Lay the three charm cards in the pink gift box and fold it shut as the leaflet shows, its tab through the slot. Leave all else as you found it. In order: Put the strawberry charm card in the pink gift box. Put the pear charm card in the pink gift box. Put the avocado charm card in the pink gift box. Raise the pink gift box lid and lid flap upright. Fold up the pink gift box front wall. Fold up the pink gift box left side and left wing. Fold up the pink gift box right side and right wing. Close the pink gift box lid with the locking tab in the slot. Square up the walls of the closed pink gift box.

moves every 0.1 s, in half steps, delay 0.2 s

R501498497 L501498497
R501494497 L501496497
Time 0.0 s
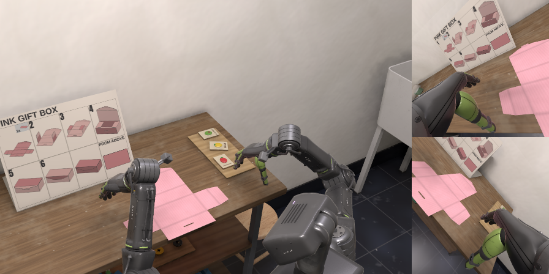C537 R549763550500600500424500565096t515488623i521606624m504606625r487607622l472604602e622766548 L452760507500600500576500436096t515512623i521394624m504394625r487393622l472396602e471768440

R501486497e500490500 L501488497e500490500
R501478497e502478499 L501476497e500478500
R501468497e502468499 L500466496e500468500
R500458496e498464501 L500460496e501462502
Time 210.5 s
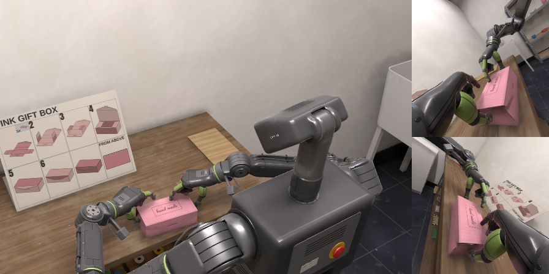C537 R495780532465594499406465498045t515506624i515588625m506544574r490540566l479539560e610750542 L465776518536582545448558437047t515496624i515411625m506457574r490459566l478461560e451751411

R502504501
R500502503
R499502504
R499502504i500500501 L501498498
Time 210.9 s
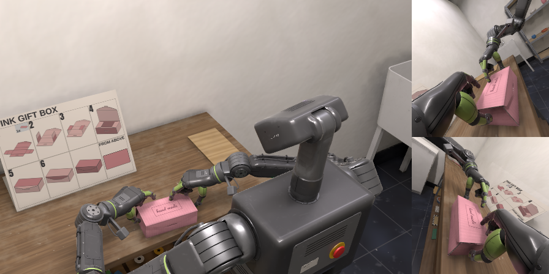C537 R495780532465594499406465498045t515506624i515588625m506544574r490540566l479539560e611750542 L466776518536582545448558437047t515496624i515411625m506457574r490459566l478461560e451751411

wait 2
Ri500499500
R501502498500500497500
Ri500498500
hold
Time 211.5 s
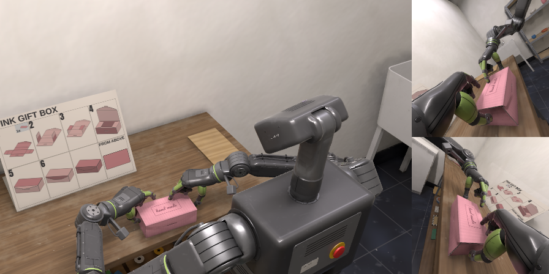C537 R494780533465594499407465498046t515506624i515589626m506544574r490540566l479539560e610750542 L465776518536582545448558437047t515496624i515411625m506457574r490459566l478461560e451751411

R503504500
R503506500i500498500 L500498503
R503508500 L499498507
R503510500 L497498510
R503512500 L495500509
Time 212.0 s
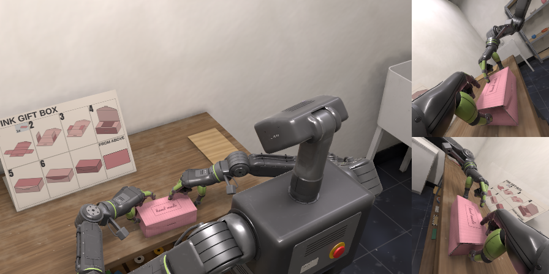C537 R494780533465594499406465498046t515506624i515589626m506544574r490540566l479539560e610750542 L465776518536582545448558437047t515496624i515411625m506457574r490459566l478461560e451751411

R502512501i500497500 L497500508
R500512503 L498500509
L497500508
R500512503 L497500508
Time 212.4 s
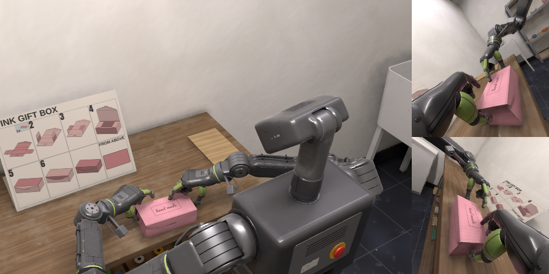C537 R494780533464593499407464497046t515506624i515589625m506544574r490540566l479539560e610750542 L464776520536582545448558437047t515496624i515411625m506457574r490459566l478461560e451752414

Ri500496500
hold
L500498500
Ri499496501
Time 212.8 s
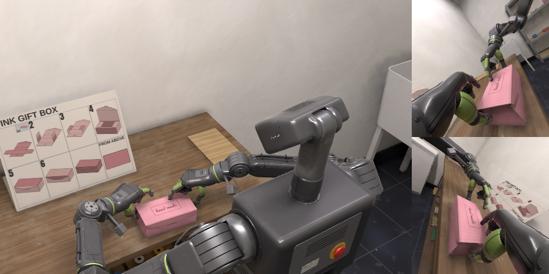C537 R494780533464593499407464497045t515506624i516589625m506544574r490540566l479539560e610750542 L464776521536582545448558437047t515496624i515411625m506457574r490459566l478461560e451752415

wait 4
R503512500
R504510498
hold
hold
Ri500495500
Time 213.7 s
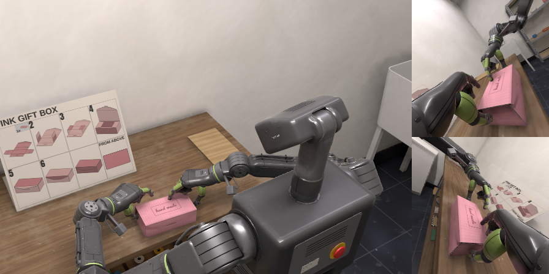C537 R494780533464593499407464497046t515506624i515589625m506544574r490540566l479539560e610750542 L463776522536582545448558437047t515496624i515411625m506457574r490459566l478461560e451752416

hold
hold
Ri500494501
hold
R504510498
hold
hold
Ri501493500
R504508498
Ri502493500
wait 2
R505508497i502492501
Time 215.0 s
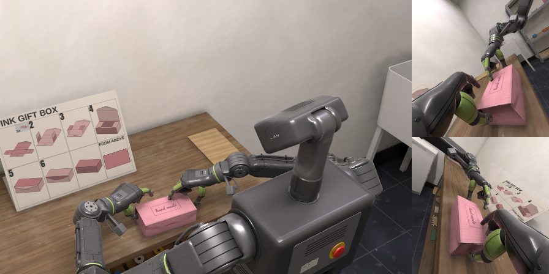C537 R494780533464593499407464498046t515506624i514589625m506544574r490540566l479539560e610750542 L463776522536582545448558437047t515496624i515411625m506457574r490459566l478461560e451752415

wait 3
R507508495i502491501
hold
R504506495
R504506495i502490500
hold
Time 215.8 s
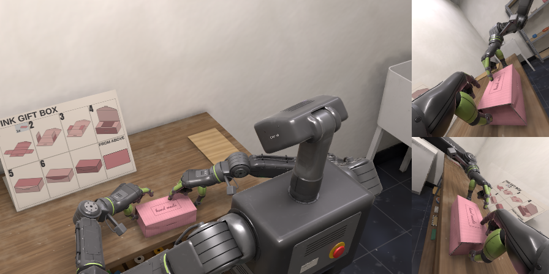C537 R494780533464593499407464498046t515506624i515589626m506544574r490540566l479539560e611750542 L463776522536582545448558437047t515496624i515411625m506457574r490459566l478461560e451752415

Ri501490500
R507508495
R507506495
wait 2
R504502498 L498498499
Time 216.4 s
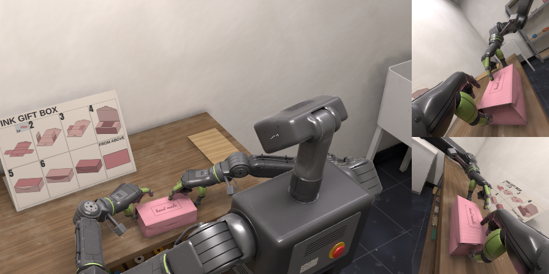C537 R494780532464593499407464498045t515506624i515588625m506544574r490540566l479539560e611750542 L463776522536582545448558437047t515496624i515411625m506457574r490459566l478461560e451752415

R504496498 L494498495
R506492499500500500500 L486496492
R509488505500500503500 L479496491
R521486512501500508500i501498500 L477496490
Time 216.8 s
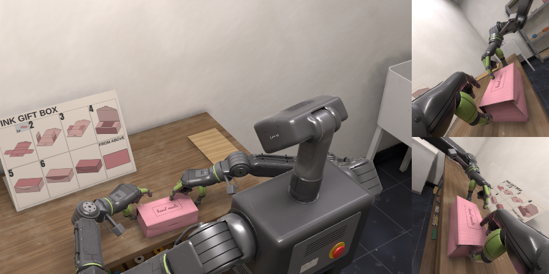C537 R494780532465594499406465498043t515505624i516584626m506544574r490540566l479539560e610750542 L462776521536582545448558437047t515496624i515411625m506457574r490459566l478461560e451752415

R532486517500500516500i500505500 L477496490
R536490516499500517500i499508500 L485496490
R530494513499500514500 L492496494
R517494508 L497498498
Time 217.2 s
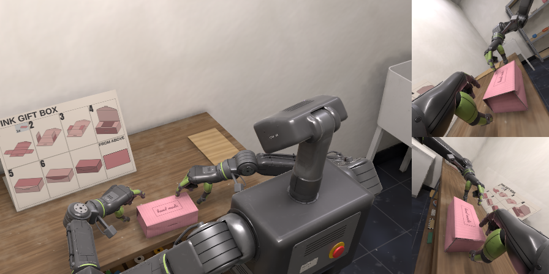C537 R499777535457590499410457498043t515506624i516583626m506544574r490540566l479539560e617749542 L457776519536582545448558437047t515496624i515411625m506457574r490459566l478461560e450751415

R506498502 L498498499
hold
hold
R504498498502500501500 L502498497497496498500t500496500i500505500
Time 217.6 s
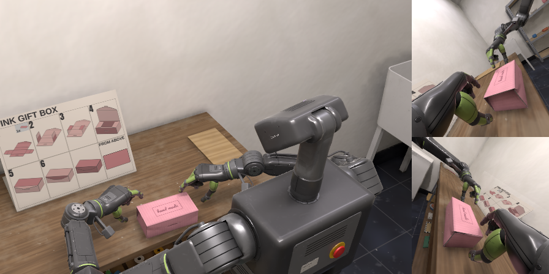C537 R502777537453588498412453498045t515506624i515587626m506544574r490540566l479539560e622748541 L455776518536582545448558437047t515496624i515411625m506457574r490459566l478461560e450751414

L501498496493492492500
L501498493488488486500t500496500i500505500e495492491
L499498492485484480500t500496500i500503500
R500498500 L496500489484482478500t500496500
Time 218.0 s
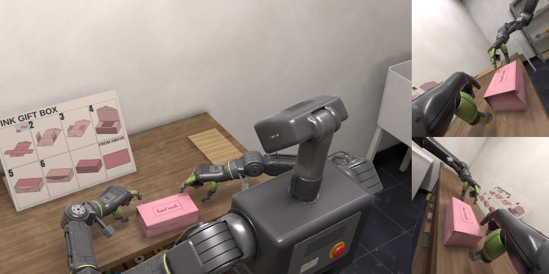C537 R502777537453588499412453498045t515506624i515587626m506544574r490540566l479539560e623748541 L455776518538582544454558433041t515492624i515416625m506457574r490459566l478461560e450750414

L496500489483482476500i500505500
L496500489483480476500t500489499i501513499m500500497r500500498l501500498
L497500488481480475500t500497500i500503500m500500499r499500500l501500500
L499500489481480475500t500502500i500495500m500500501r500500501
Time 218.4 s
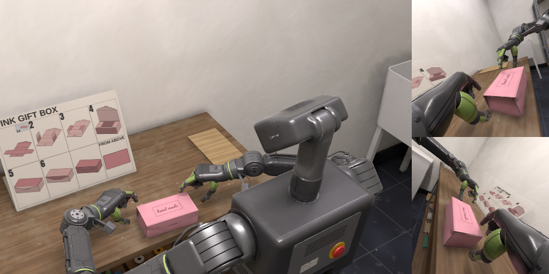C537 R502777537453588499412453498045t515506624i515587626m506544574r490540566l479539560e623748541 L455776516546580540471555422036t515489624i515419625m506457574r490459566l478461560e449749410

L497500490483480476500l500500501
L496500489483480476500
L497500488483480476500
L497500488483480476500e492482481
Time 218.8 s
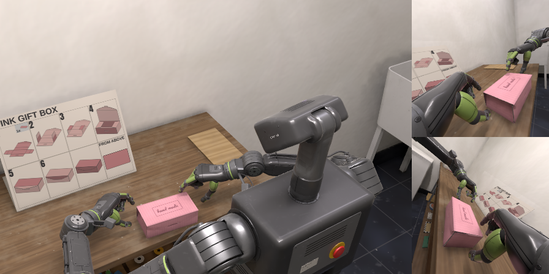C537 R502777537453588499412453498045t515506624i515587626m506544574r490540566l479539560e622748541 L454776513556575537497546411035t515487624i515419625m506457574r490459566l479461560e449747405

L497500488483482476500e492480484
L496500489483482476500e494482485
R501498498 L497502488481480475500
R496500492499500494500 L499500489481480475500
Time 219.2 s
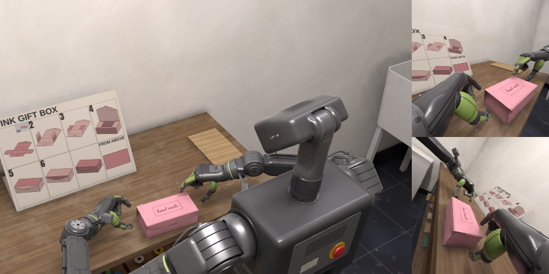C537 R502777537453588499412453498045t515506624i515587626m506544574r490540566l479539560e622748541 L453777511564568536518532407035t515488624i515419625m506456574r490459566l479461560e448744401

R488500486499498492500 L499500489483480476500
R482500481501498488500 L497500488484480478500
R479502478501500486500 L499500489484482478500
R480502480500500487500 L505504494486486482500
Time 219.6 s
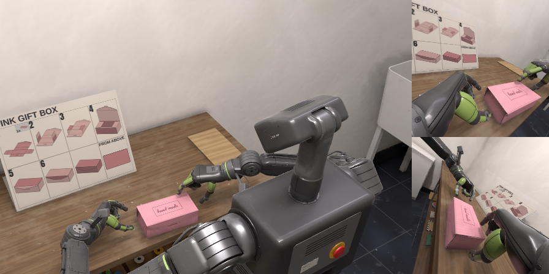C537 R500777535457590498410457497045t515506624i515587626m506544574r490540566l479539560e620749542 L452777508570560538537514408035t515488624i515419625m506456574r490459566l479461560e446739397

R487504485500498490500 L514506498490490487500
R495508491 L519508505
R500508497 L523510510498498499500
R503508500500500500500 L521508509
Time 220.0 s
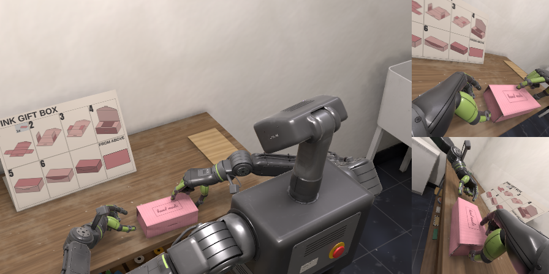C537 R496778531465594499406465496045t515506624i515587626m506544574r490540566l479539560e612750542 L453779507574554540547501412035t515488624i515419625m506456574r490459566l479461560e445737395

R503506500 L515504504
hold
hold
hold
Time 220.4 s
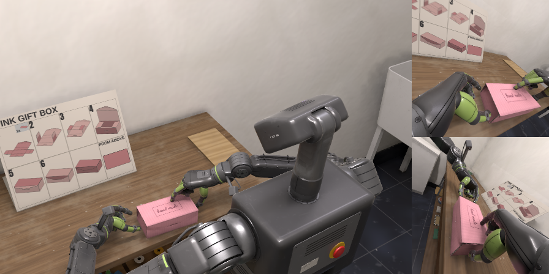C537 R496780531465594499406465496045t515506624i515588626m506544574r490540566l479539560e612750542 L457780509574554540547500412035t515488624i515419625m506456574r490459566l479461560e446738396

L508502503t500498500i500501500
L514504508t500493500i500506500m500500499r500500499l500500499
L517504511t500499500i500501500m500500501r499500500l501500500
L515504510t500493499i500507499m500500499r500500499l500500499
L514502508t500502500i500499500m500500501r500500501l500500501
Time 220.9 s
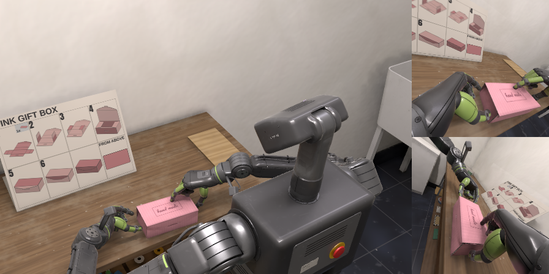C537 R496780531465594499406465496045t515506624i515588625m506544574r490540566l479539560e612750542 L458781510574554540547500412032t515485624i515420625m506456574r490459566l479461559e446739397

L515500507
L515498504
L512498504
Lm500500499
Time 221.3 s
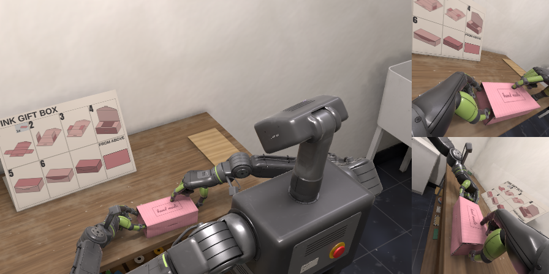C537 R496780531465594499406465496045t515506624i515588625m506544574r490540566l479539560e612750542 L461782512574554540547500412030t515484624i515422625m506457575r490460566l479461560e446740399

hold
hold
Lt500511500i500490500
Ri500500499 Lt500512500
